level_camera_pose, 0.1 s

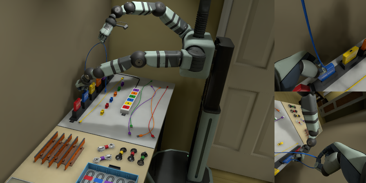R -152 533 1577, -33 94 8, -25 0 -97, 0, tips 15 34 91, 16 44 91, 5 38 53, -8 36 47. L -243 825 1543, 24 88 40, 95 -13 -28, 0, tips 13 -33 104, 14 -45 105, 6 -38 53, -9 -36 47. Base. Camera 945, 4 46 89, 100 -10 0
R462633644467594508475500403000t500500500i500500500m500500500r500500500 L439706636524588540595487472000t500500500i500500500m500500500r500500500 B500500500

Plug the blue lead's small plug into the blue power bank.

Rt501506496i501494496m500499501 Lt502479491i504519491m500501501
